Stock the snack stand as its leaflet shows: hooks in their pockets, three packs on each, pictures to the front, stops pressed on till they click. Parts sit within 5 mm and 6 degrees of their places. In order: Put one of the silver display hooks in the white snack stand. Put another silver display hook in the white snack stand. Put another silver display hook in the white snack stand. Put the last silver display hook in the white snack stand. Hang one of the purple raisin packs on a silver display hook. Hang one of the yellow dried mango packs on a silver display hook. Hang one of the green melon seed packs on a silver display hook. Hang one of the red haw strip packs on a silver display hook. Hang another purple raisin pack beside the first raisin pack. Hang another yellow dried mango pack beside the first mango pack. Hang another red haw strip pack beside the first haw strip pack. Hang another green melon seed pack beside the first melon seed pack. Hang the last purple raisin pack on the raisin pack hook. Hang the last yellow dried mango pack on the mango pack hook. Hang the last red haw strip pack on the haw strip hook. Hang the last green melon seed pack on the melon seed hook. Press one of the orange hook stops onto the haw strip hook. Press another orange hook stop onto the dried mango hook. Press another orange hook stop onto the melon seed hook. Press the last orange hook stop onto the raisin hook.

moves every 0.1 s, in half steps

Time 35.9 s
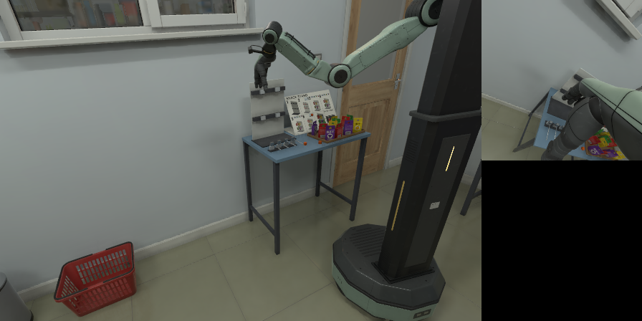C525 R522544563500600500480500598115t519487648i527625649m505626650r484626645e605534534

hold
Rm500498500
Ri497500500m500477498r500488501
Ri495500500m501448482r500451492
Ri493500499m502435455r502429465
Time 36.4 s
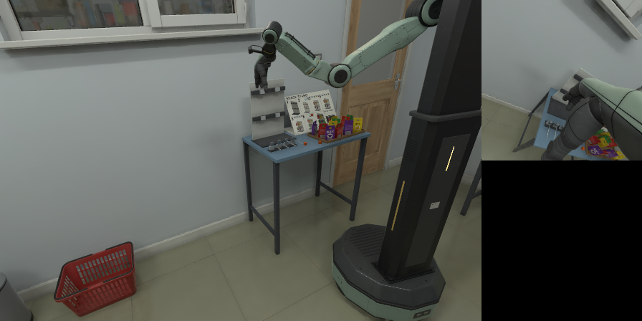C525 R522544563500600500480500598100t519487648i524625649m506587641r483594644e605534534

Rm502452449r503438437
Rm502478463r503470443
Rm501495485
Rm501498492r500500491
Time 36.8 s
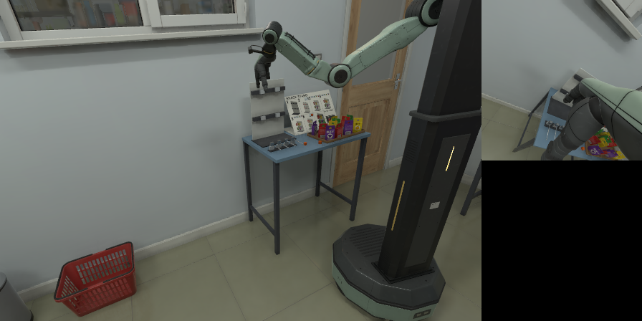C525 R522544563500600500480500598081t520487647i520621650m508553595r486548581e605534534

Ri499500500m500500494r500500498
R502510508504494501500t500503501i500497500
R503528520511482501500t500507501i500494500
R511548536515470500500t500510501i500491500
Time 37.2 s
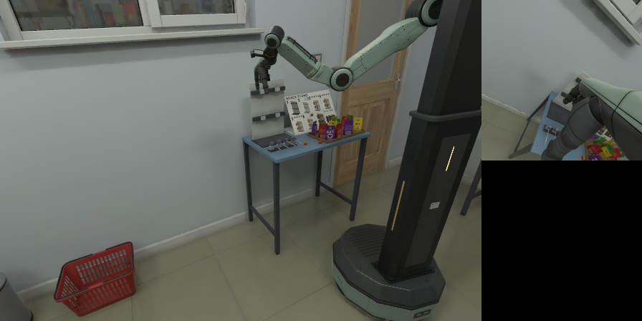C525 R523548566500600505470495595073t520492649i520615650m508553590r486548580e607538535

R526562551518458497500t500511501i500491500
R540570558521452495500t500511500i500490500
R552570559523448492500t500511500i500489500
R563570558524446490500t500510500i500489500
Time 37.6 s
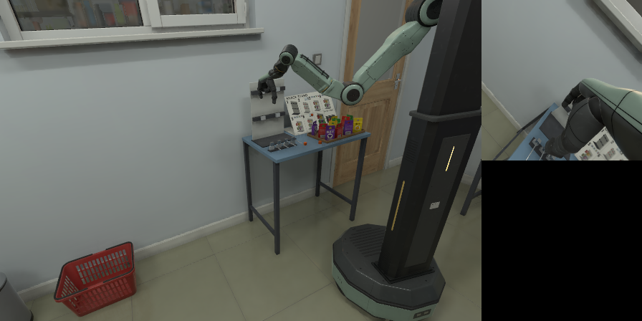C525 R532563580500598522436483575053t520506649i520602650m508553590r486548580e624556540

R569572559524446488500t500510500i500489500
R571574558524446488500t500510500i500489500
R573574558526446487500t500509500i500489500
R575572557526448487500t500509500i500489500
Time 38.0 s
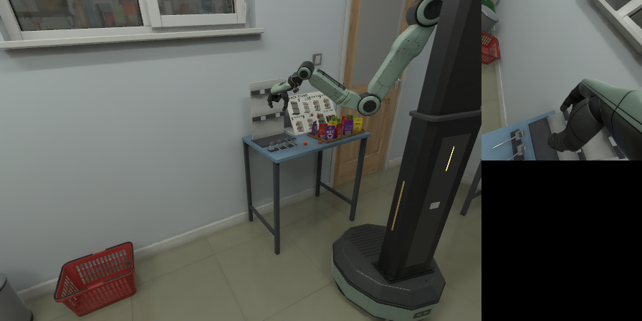C525 R548579593497592540410480538035t520517649i520589650m508553590r486548580e649572544

R571568552524452488500t500510500i500495500
R566564549522454488500t500510500i500495500
R563560544522458490500t500500499i500496499
R560560540522462490500t501509498i502485497m500500498r500501498
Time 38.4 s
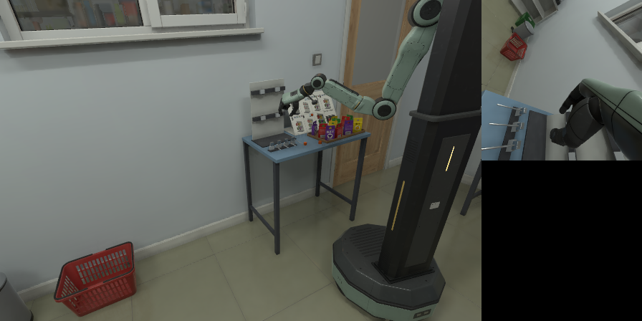C525 R562593604488584553401485502024t520525649i520583650m508553590r486548580e670578544

R558558539520462491500t500501500i500499500m500499500r500501500
R553556538519464493500t499504501m500500501
R549556537519468493500t500503500i500501500m500500501r500500501
R548558535521470493500t499502500i499503500
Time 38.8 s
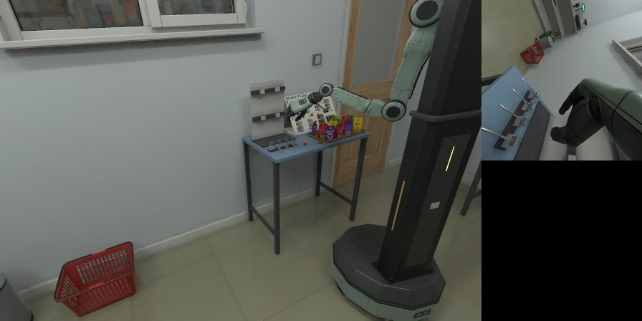C525 R573606613478577560404492474017t520530649i521579649m508552590r486549580e681580541

R542562537519472493500t500501500
R537568538517474494500
R522566536511482495500
R506558530505492497500
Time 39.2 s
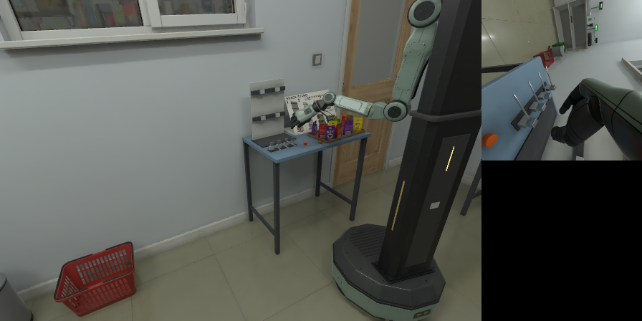C525 R580620621470571564409499458019t519530649i520582650m508553590r486549580e685581541

R495544522
R493532514
R498518507
hold
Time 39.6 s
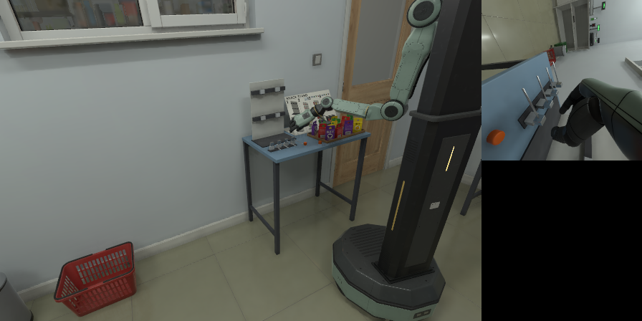C525 R579626624470571564409500458019t519530649i520582650m508553590r486549580e683580543

hold
hold
hold
R497514505
R496530507
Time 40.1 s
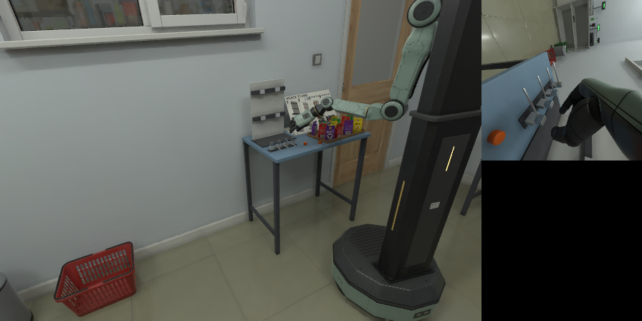C525 R578627624470571564409500458019t519530649i520582650m508553590r486549580e682580543

R494536510
R496538509502500500500
R498534507
R498530507
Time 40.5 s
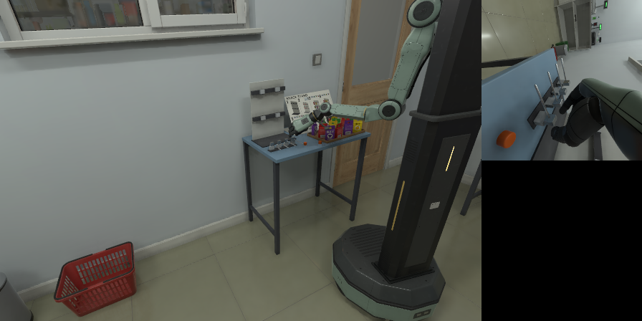C525 R577635626471571564409501458019t519530649i520582650m508553590r486549580e680580545

R497524505
R499518502
R500510502
hold
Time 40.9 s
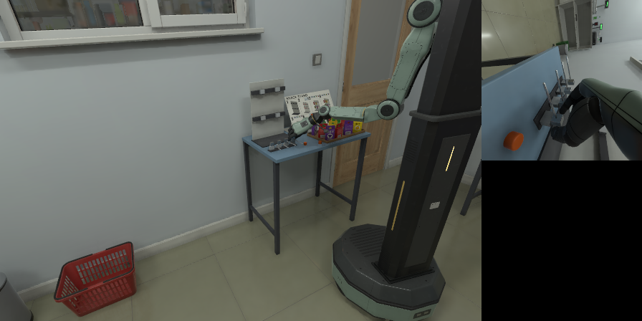C525 R577639627470570565409500458019t519530649i520582650m508553590r486549580e679580546

hold
hold
R500502498t500502500i500499500
R501504498499500502500t500506500i500496501
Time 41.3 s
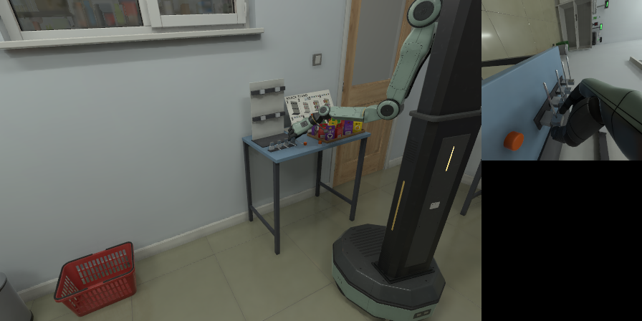C525 R577639627470570564409500458018t519531649i520582650m508552589r486549580e679580546

hold
R500502500t500505500i501495500
Rt500505500i501493500
R500500500t500505500i501493500
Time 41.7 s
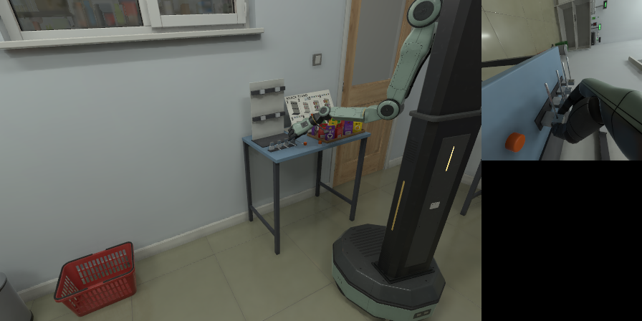C525 R577640627470571564409499458009t519536649i521576651m508552589r486549580e680580546

Rt500500499i500494500
Rt500503499i500496499
Rt501508497i501492497m500500498r500500498
Rt501514497i502489496m500500496r500500496
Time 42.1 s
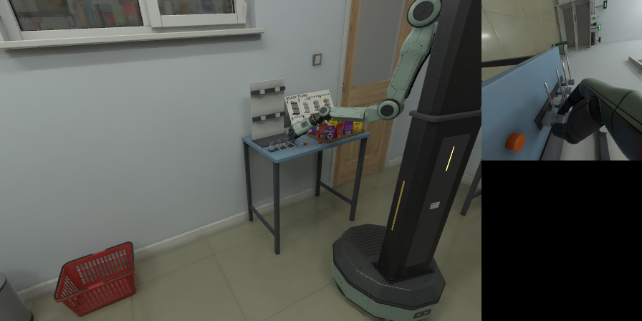C525 R577640627470571564409499458007t520537649i521573650m508553588r486549579e680580546

R500498500t501515496i502488496
R500482500m500500496r500500497
R500466500m500500496r500500497
R500456500m500500496r500500497
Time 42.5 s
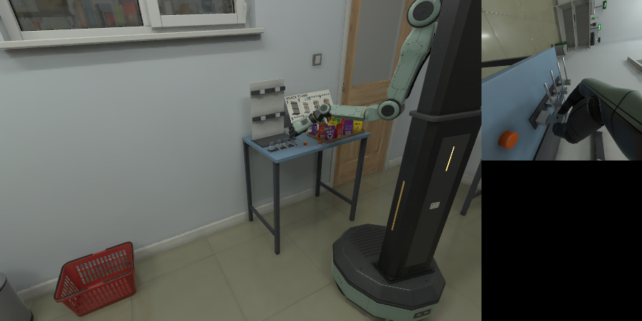C525 R577635627470571564409499458006t519538648i521573650m508553583r486549574e680580546

R499450502m500500496r500501497
R492436518m500500496r500501497
R485422537
R475414556i502487496m500500497r500501497
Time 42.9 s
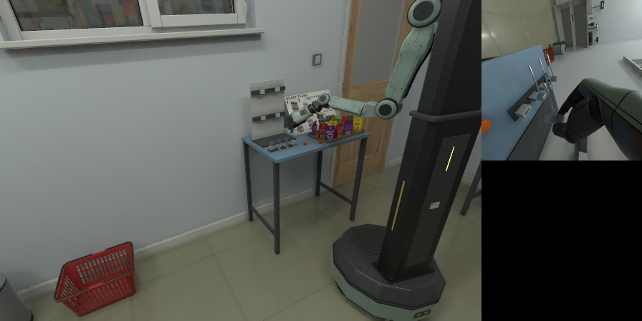C525 R575620632469571564409499458006t519538648i521573650m508553579r486550571e678579548

R471410572500500498500m500501497r500501497
R467412581
R466418583
R468426583
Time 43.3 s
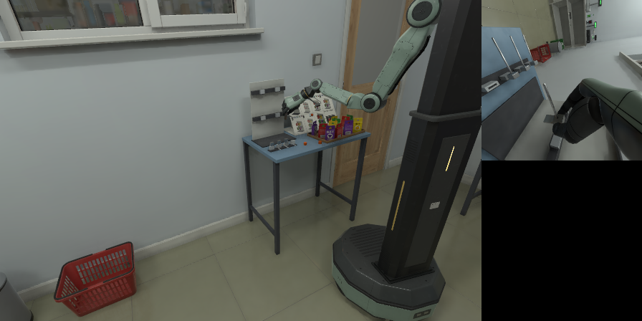C525 R568601650470571564409500458007t519538648i521573650m508554576r486551568e667574563

R469436578
R471452572
R475470564
R478492551502500500500
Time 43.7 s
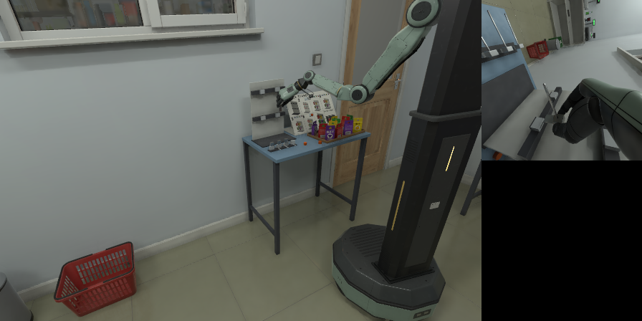C525 R561592666470571564409500458007t519538648i521573650m508554576r486551568e657565578

R481506540
R487514530
R491514521
R497510511500500500500
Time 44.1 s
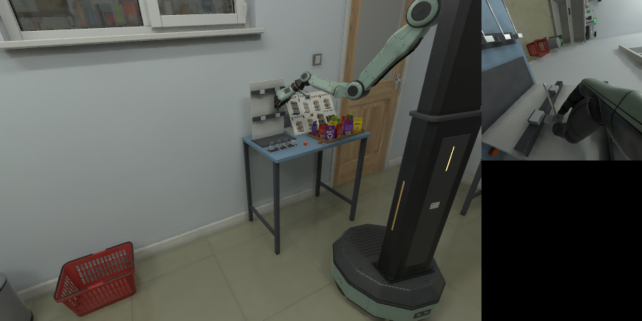C525 R558595672470571564409501458007t519538648i521573650m508554576r486551568e653561583

hold
hold
hold
hold
hold
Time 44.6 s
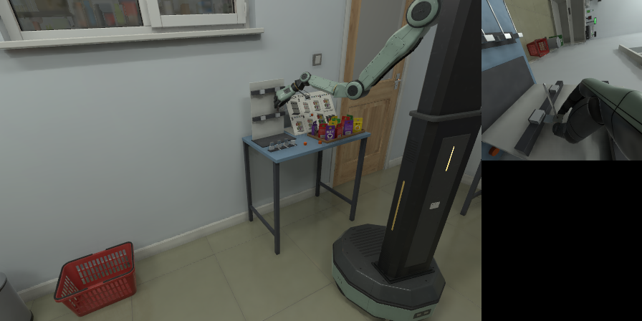C525 R558595672470571564409500458007t519538648i521573650m508554576r486551568e653560584

R500502500
R500506498
R501508498
R501508498
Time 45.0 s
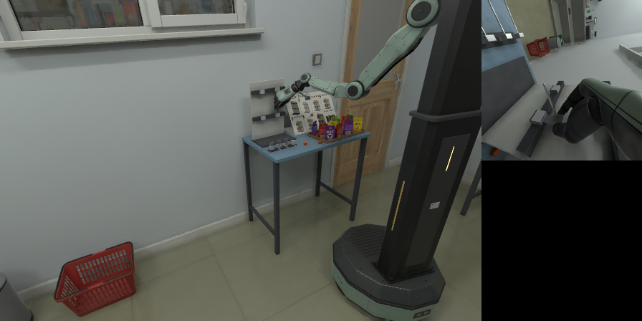C525 R559597672470571564409500458007t519538648i521573650m508554576r486551568e653561583

R500508498
R500510500
R500510500
R500510500
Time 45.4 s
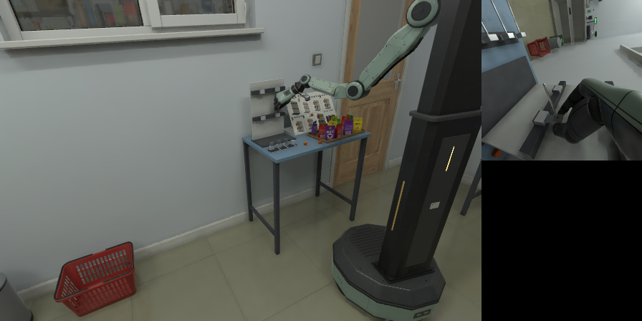C525 R558599672470571564409501458007t519538648i521573650m508554576r486551568e654561583

R500510500
R502508500
R502508500
R500510500
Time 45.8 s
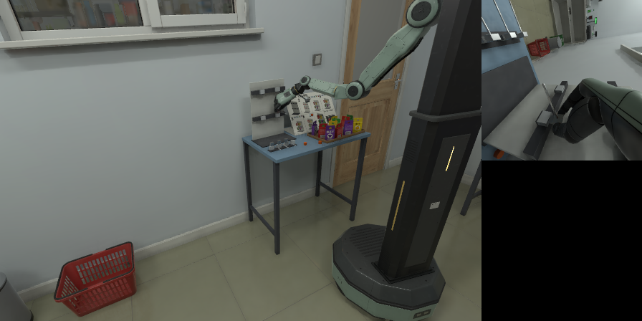C525 R559601672470571564409500458007t519538648i521573650m508554576r486551568e654561583

R500510500
R500510500
R501510498
R501510498t503513497m500500499r500501499
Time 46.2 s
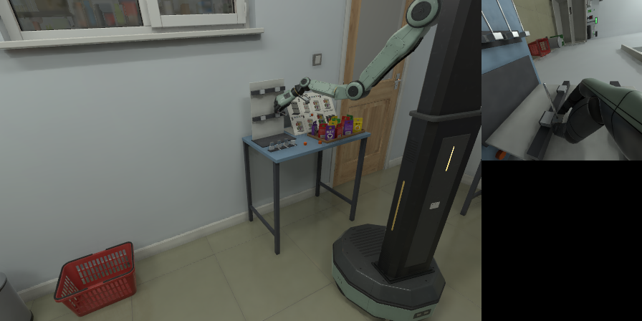C525 R558603672470571564409500458007t519538648i521573650m508554576r486551568e654561583

R500508500
hold
R501502498
hold
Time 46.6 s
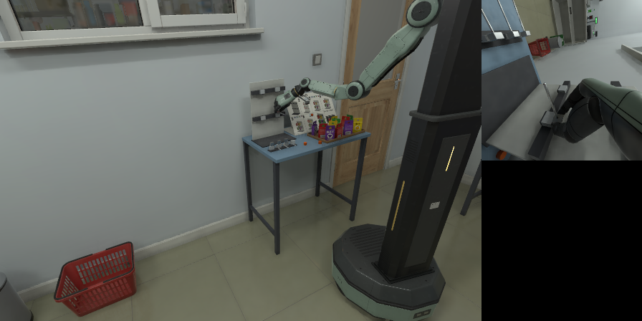C525 R559604672470571564409500458007t520538649i521573650m508554575r486552567e654561583

hold
Rt501507498i501494498
Rt500501500i500500501
R501500498t500499500i500501500
R500500498
Rt501499500i500500499
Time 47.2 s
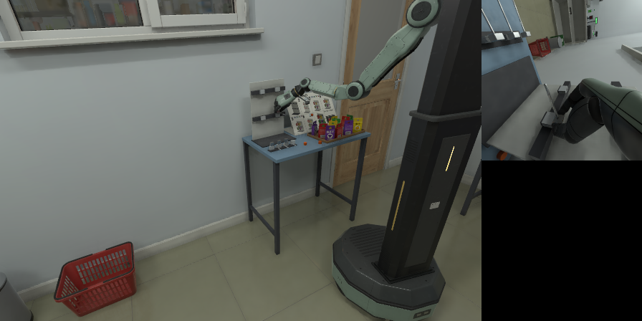C525 R559604671470571564409500458010t519536649i521575650m508554575r486552567e654561583

Rt501499500i500501500
Rt500495500i499505500m500500501r500500501
Rt500492500i499508500m500500502r500498505
Rt500494500m500499508r500499506
Rt500498500m500499506r500499506
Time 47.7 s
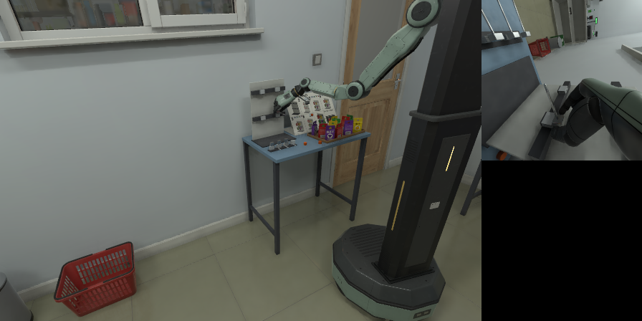C525 R558604671470571564409500458020t520529649i520582650m508553578r486550571e654561583

R501496498i500501500m500499509r500499506
R506482490m500500506r500499505
R511466479m500500506r500498505
R516460465
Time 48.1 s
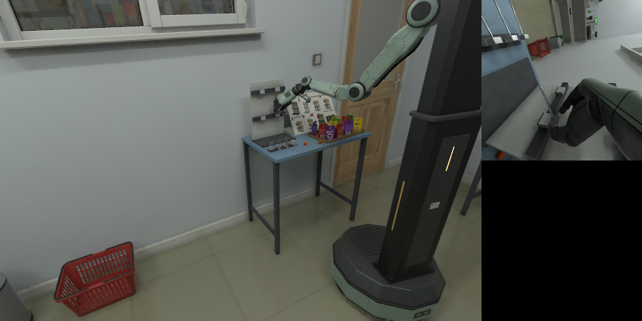C525 R560600669470571564409500458020t520529649i520583650m508552587r486549578e655563581

R518462450m500500502
R520476427
R523494405
R522518395502502500500
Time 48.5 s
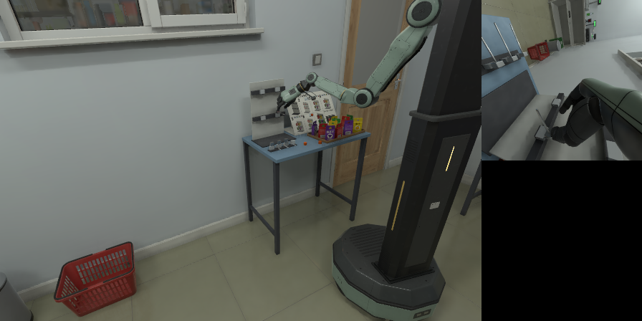C525 R564595653470571564409500458020t520529649i520583650m508552589r486548580e661571569

R518538392
R512556396500500500500
R508566403
R504570412
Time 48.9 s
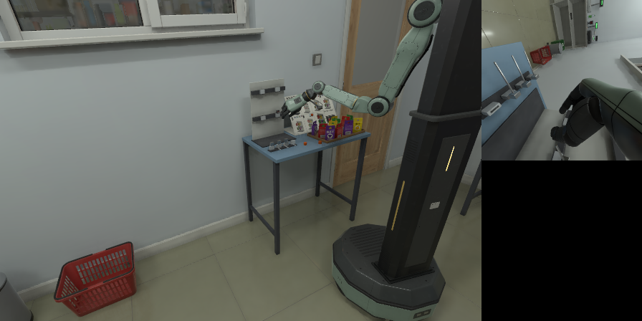C525 R568606630471570565409501459020t520529649i520583650m508552589r486548580e672578552

R504570420
R502568437498498500500
R499566455
R497558480
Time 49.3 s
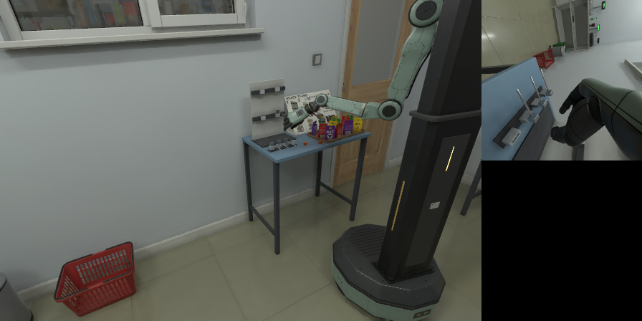C525 R568621616471571564409500458020t520529649i520583650m508552589r486548580e679580544

R494550501
R493538512
R495526512
R497514505
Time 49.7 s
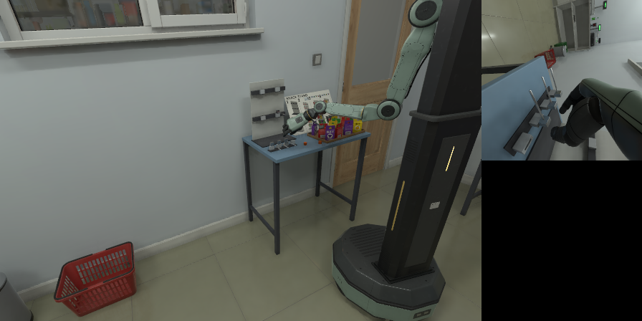C525 R566630618470571564409500458020t520529649i520583650m508552589r486548580e678580545

hold
R500498500
hold
hold
hold
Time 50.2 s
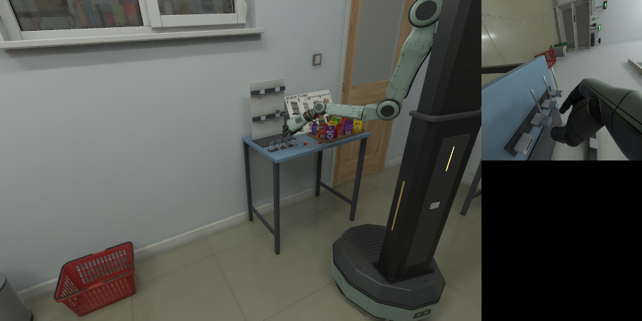C525 R566630618470571564409500458020t520529649i520583650m508552589r486548580e677580545

R498514507
R493528514
R494532516
R495530514
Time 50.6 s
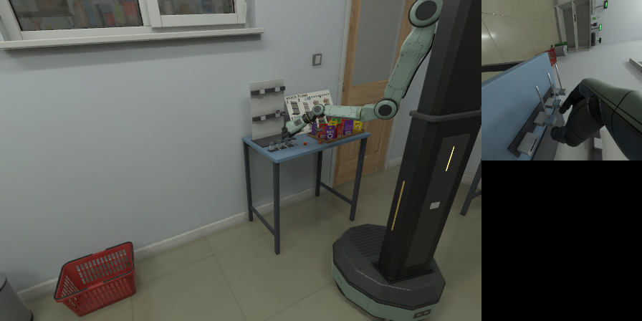C525 R565635620470571564409500458020t520529649i520583650m508552589r486548580e675579547

R498526509
R499518504500500502500
hold
R500502500
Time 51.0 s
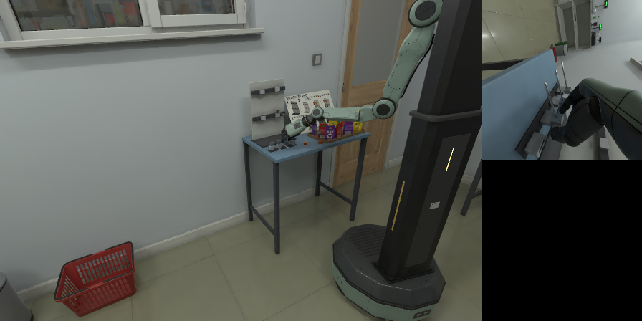C525 R565639621470570564409500458020t520529649i520583650m508552589r486548580e674579548

hold
hold
hold
R500502498t500503500i500497500
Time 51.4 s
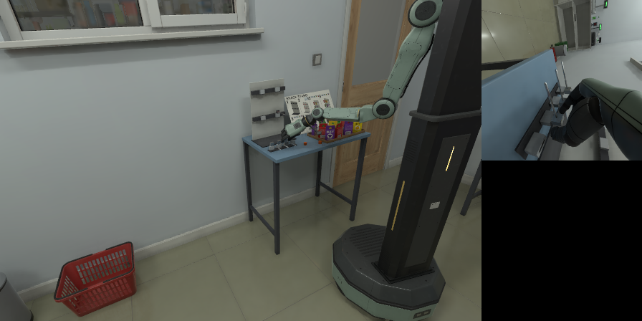C525 R565639621470570564409500458019t520529649i520583650m508552589r486548580e674579548

R500502498500500498500t500506500i501494500
Rt500506500
Rt500506500i501494500
R500502500t500505500i500494500
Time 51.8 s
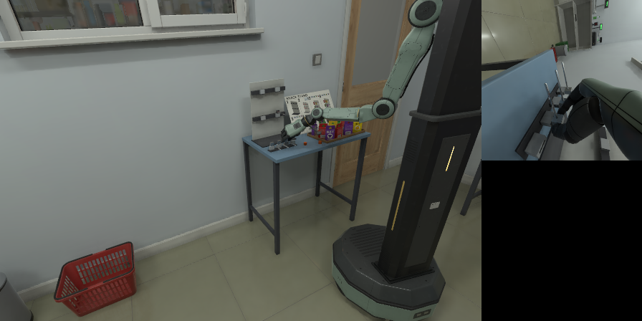C525 R565640621470571564409500458009t520536649i521576650m508552589r486548580e674579548

Rt500505500i500494500
Rt500500499i500496500
Rt500506498i501495498r500500499
R500500500t501511497i502490497m500500497r500500497
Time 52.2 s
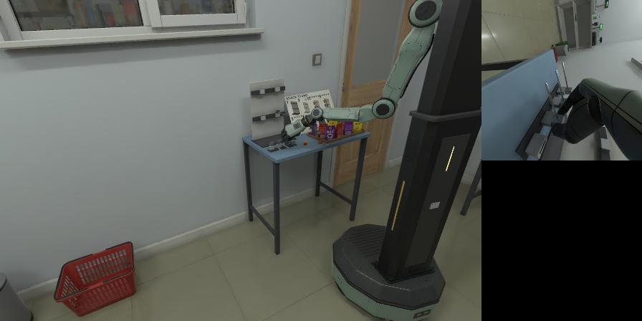C525 R565640621470571564409500458008t520536649i521574650m508552589r486548579e674579548

Rt501515496i502488496m500500496r500500496
R500496500i502488496
R500482500t501514496i502487496m500500496r500500496
R500466500m500500496
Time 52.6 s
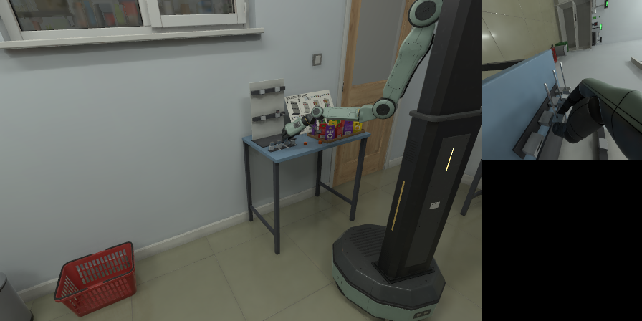C525 R565637621470571564409500458006t519538649i522574650m508552584r486548574e674579548

R500456500m500500496r500500497
R499448502m500500496r500501497
R485436514
R471422530m500500496r500501497
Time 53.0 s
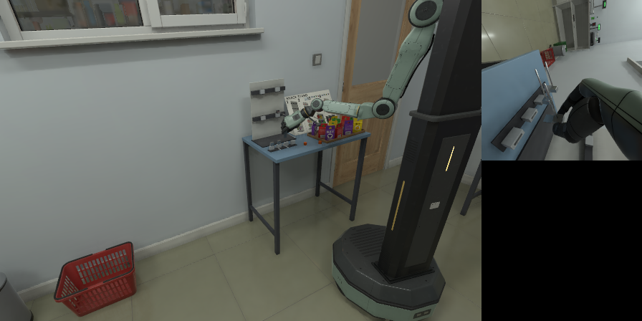C525 R562624623470571564409500458006t519538649i522574650m508553580r486549571e674579548

R454414545
R442412556m500501497r500501497
R436414564500502500500
R435418566
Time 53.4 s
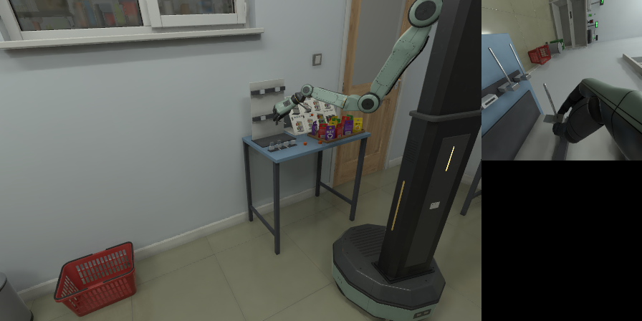C525 R550605636471571564409500458006t519538649i522574650m508554576r486550568e660573560

R438426565t502513497m500501499r500502499
R442436564
R449454559
R458468554
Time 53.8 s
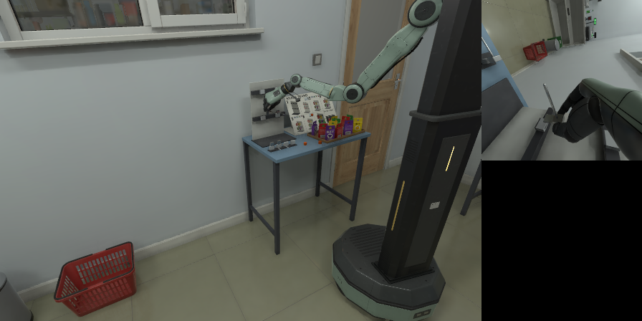C525 R537593650471571564409501459007t519538649i522574650m508554575r486552567e646562573

R469490547
R479508538
R485516529
R489516521
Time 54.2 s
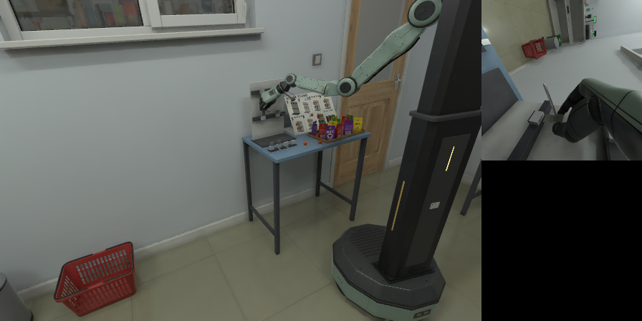C525 R532594658471571564409500459007t519538649i522574650m508554575r486552567e639555580

R497510511
R501502504
R502500500
hold
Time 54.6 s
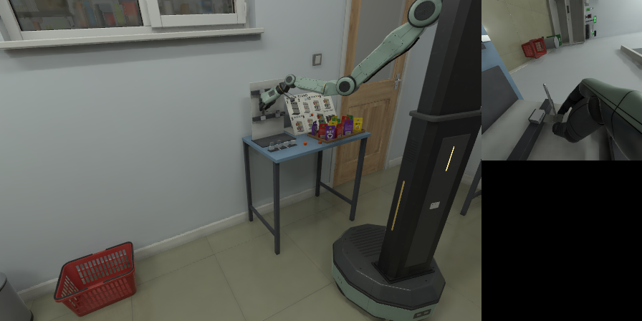C525 R532595659471571564409500459007t519538649i522574650m508554575r486552567e639554581

hold
hold
R500502500
R500506498
R498508499
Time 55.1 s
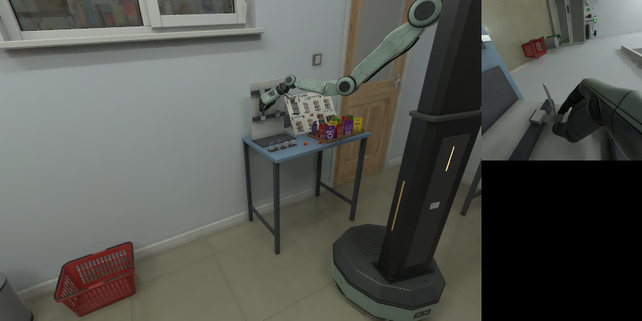C525 R532596659471571564409500459007t519538649i522574650m508554575r486552567e639554581

R498510499
R500508500
R500510500t503513496
R500510500
